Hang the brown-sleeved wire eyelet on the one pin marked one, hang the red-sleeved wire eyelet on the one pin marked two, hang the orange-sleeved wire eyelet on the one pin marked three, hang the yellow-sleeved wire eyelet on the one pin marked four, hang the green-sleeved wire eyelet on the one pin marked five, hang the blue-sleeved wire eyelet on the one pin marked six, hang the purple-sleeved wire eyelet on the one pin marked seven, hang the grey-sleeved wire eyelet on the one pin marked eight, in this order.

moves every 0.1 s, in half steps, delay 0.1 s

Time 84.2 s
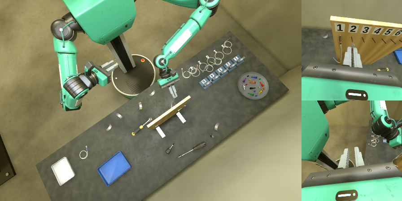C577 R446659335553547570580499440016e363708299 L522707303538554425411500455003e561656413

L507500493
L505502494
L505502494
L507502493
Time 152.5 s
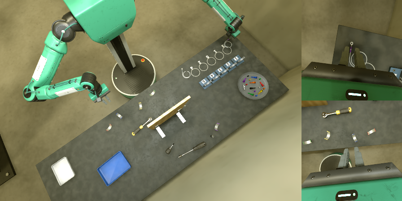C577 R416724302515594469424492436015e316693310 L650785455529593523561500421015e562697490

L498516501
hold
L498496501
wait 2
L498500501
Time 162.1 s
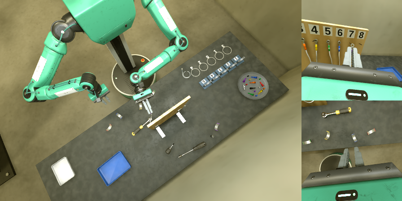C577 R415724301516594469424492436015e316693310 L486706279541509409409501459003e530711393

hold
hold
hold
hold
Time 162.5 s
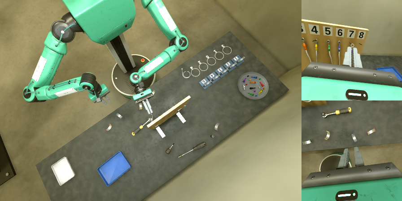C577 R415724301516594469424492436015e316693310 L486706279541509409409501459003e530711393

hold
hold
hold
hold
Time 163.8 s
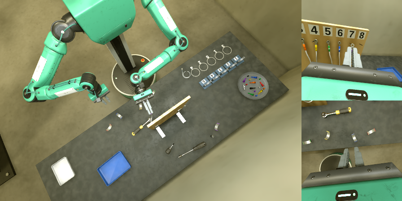C577 R415724301516594469424492436015e316693310 L487706278541509409409501459003e530711393

L511504488
L512504486
L512506486
L511504488
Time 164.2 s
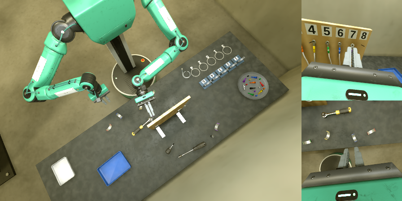C577 R415724301516594469424492436015e316693310 L490707275541509409409501459003e530711393

L507502493
hold
hold
hold
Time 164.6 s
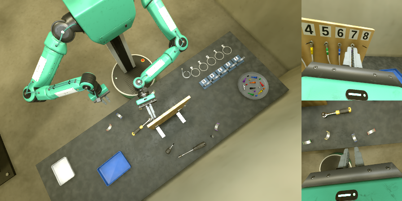C577 R415724301516594469424492436015e316693310 L491708273541509409409501459003e529710392

L502498503
L502498503498500501514
L502498503498500501512
L501498504500500500500
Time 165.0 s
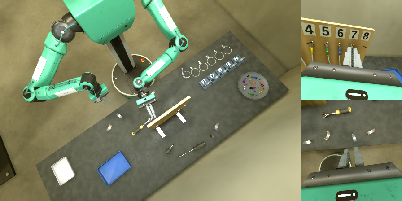C577 R415724301516594469424492436015e316693310 L491708273541509409409500459005e530710392

hold
hold
L491492516
L482486530
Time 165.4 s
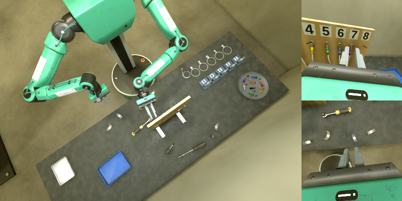C577 R415724301516594469424492436015e316693310 L491708273541509409409500459015e530711393

L473482553
L475482569501500502500
L502498587506500508500
L536520597511500519500
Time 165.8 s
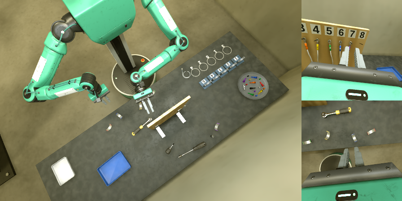C577 R415724301516594469424492436015e316693310 L486705282541509409409500459015e531712395

L569540596512496542500
L587554586511492565500
L590558576508484578500
L586556572506478581500
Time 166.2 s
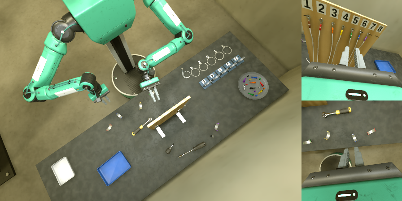C577 R415724301516594469424492436015e316693310 L498713301537528412413478456015e541719413

L585556573507470583500
L583556574508466582500
L581556578509462579500
L580554580509458576500
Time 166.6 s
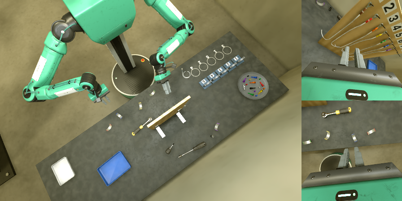C577 R415724301516594469424492436015e316693310 L515725315530552420450437440015e545726434

L575554587513452574500
L570552590515450570500
L563552598518446568500
L555552600520442564500
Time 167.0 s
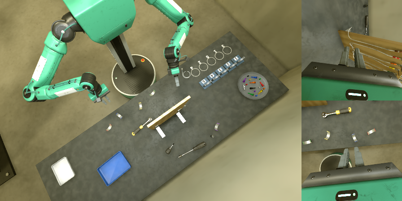C577 R415724301516594469424492436015e316693310 L531736333521572434510431428015e546731452

L547550606522438560500
L540548611524436556500
L531550615525434551500
L524558615526430548500e470518565
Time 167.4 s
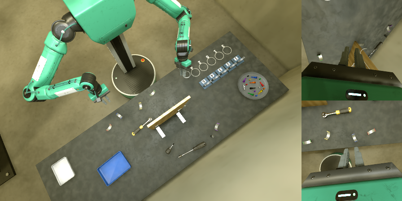C577 R415724301516594469424492436015e316693310 L541747355510587452566459437015e544733467

L519574604517426542500e453528569
L517592588510422535500e438534572
L514606566504432527500e433536561
L510612546501448519500e433534544
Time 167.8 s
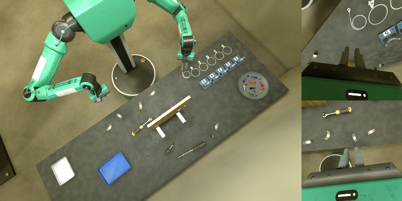C577 R415724302516594469424492436015e316693310 L545762376502594466597491479015e534738483

L506602525501468512500
L501586512501484504500
L501564504
L500546503
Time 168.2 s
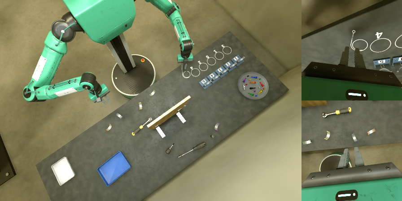C577 R415724301515594469424492436015e316693310 L547783382501595467600501505015e523743489

L500524503
hold
hold
hold
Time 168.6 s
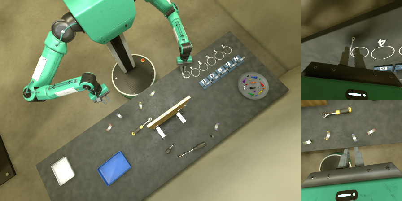C577 R415724301515594469424492436015e316693310 L546789382502595468600500506015e521744490

hold
hold
L500498500
L499498498
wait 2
L500500503
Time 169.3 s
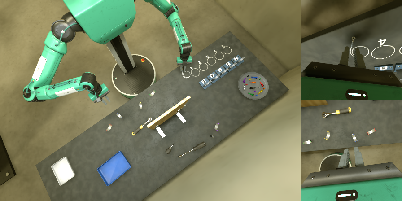C577 R415724301515594469424492436015e316693310 L546789382502595468600500505015e521744489

hold
L500502503
L498504504
L498508504
L499508506
L499506506500502500500
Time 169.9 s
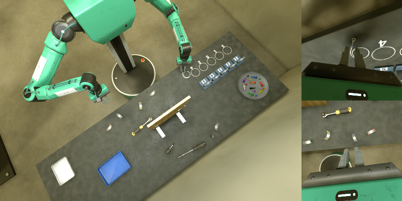C577 R415724301515594469424492436015e316693310 L546790382502595468600500505015e521745490

L499506506
L500508503
L500508503
L500506503
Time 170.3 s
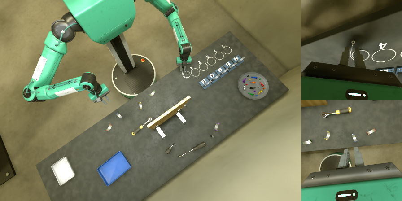C577 R415724301515594469424492436015e316693310 L546792383501595468600500505015e521744491

L498508504
L498508501
L498508501
hold
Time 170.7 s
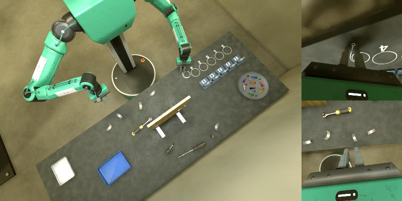C577 R415724301515594469424492436015e316693310 L546794383501595468600500505015e520745491

L500504503
hold
L500498503
hold
hold
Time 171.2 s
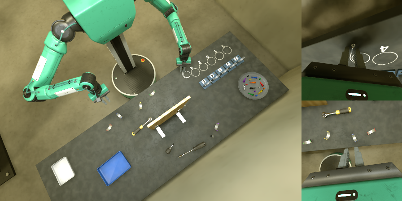C577 R415724301516594469424492436015e316693310 L546795383501595468600500505015e520745491

hold
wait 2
L500500500500500500484
hold
hold
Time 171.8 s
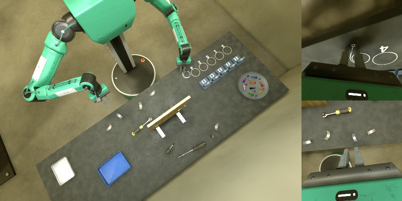C577 R415724301515594469424492436015e316693310 L546795383501595468600500505014e520745491

hold
hold
hold
L500478503
L500452503500502500500
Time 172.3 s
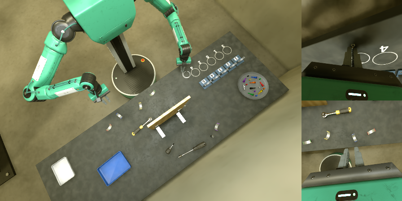C577 R415724301515594469424492436015e316693310 L546795383501595468600500505003e520745491

L500416500500506497500
L498392501502512496500
L498374501501526492500
L498364501501542487500e567454488
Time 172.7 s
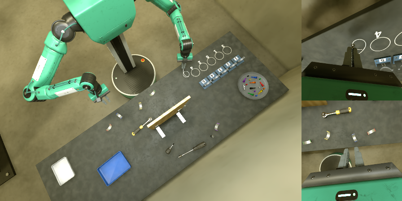C577 R415724301515594469424492436015e316693310 L546776383502595468600498498003e526741491

L498362501500556483500e573446483
L498360501500564478500e578438480
L496362498501568477500e577434471
L494360492500570476500e572436457
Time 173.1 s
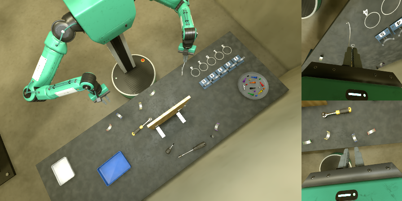C577 R415724301515594469424492436015e316694310 L546748383502595468590485460003e540730488

L492362481498570472500e571430448
L489366466494568470500e572420443
L484378445490564468500
L479392424488564465500e546446405
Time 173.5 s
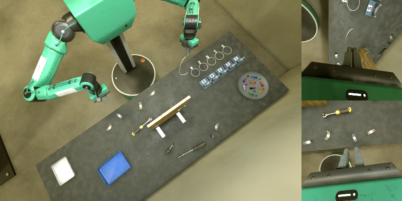C577 R415724301515594469424492436015e316693310 L545720377505593465555468423003e556715479

L471420398485562461500e532458392
L465448380486560459500e517474384
L453472372486560456500
L444484374488558455500
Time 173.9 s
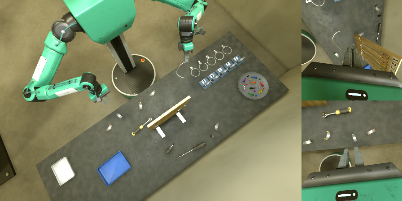C577 R415724301515594469424492436015e316694310 L539705355512588453506453412003e563706457

L431490380490556451500
L421492387492554450500
L408494396492554447500
L402494405492552447500
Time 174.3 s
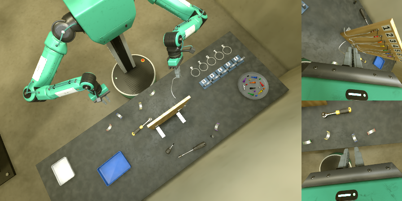C577 R415724301515594469424492436015e316694310 L525703330520579443454456423003e560704432

L395496412496550445500e460480396
L390496418497548446500e452476397
L386496421496542449500e445472397
L386496423494534453500e435472396
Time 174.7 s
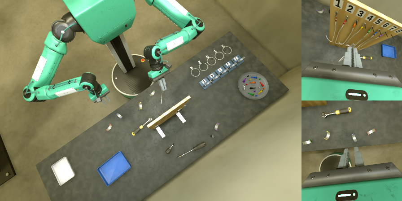C577 R415724301515594469424492436015e316693310 L503703311527569432417481447003e553698410

L386496423491520462500
L390498423487510475500
L412504415488504486500e415500423
L440514410488500494500e421514443
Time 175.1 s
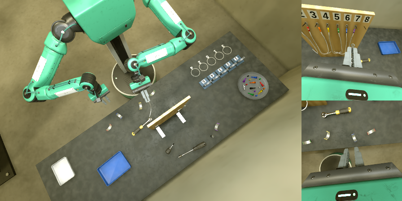C577 R415724301515594469424492436015e316693310 L480702294534557425409500459003e538693389

L477520418e444518466
L506522435
L521520454
L522516468
